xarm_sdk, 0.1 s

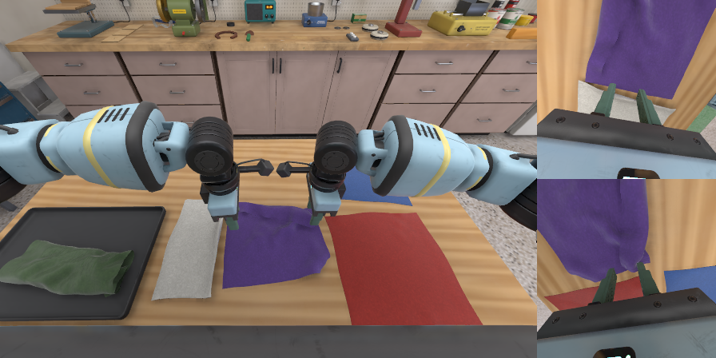R 444 -111 918, 0 2 -100, 100 0 0, 37. L 421 80 940, 0 -5 -100, -100 -6 0, 37. Base. Head 0 49. Camera 169 0 1358, 66 0 -75, 0 -100 0
right.set_servo_cartesian([444.4, -111.3, 917.7, -180.0, -1.3, 90.2])
right.set_gripper_position(286)
left.set_servo_cartesian([421.1, 79.7, 939.8, 179.8, -2.7, -86.3])
left.set_gripper_position(289)
base.move(0.0, 0.0, 0.0)
head.move(-0.1, 48.7)

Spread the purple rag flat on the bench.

right.set_servo_cartesian([442.7, -108.4, 905.0, -179.9, -0.3, 89.5])
right.set_gripper_position(263)
left.set_servo_cartesian([421.1, 79.6, 939.9, 179.8, -2.7, -86.3])
base.move(0.0, 0.1, 0.0)
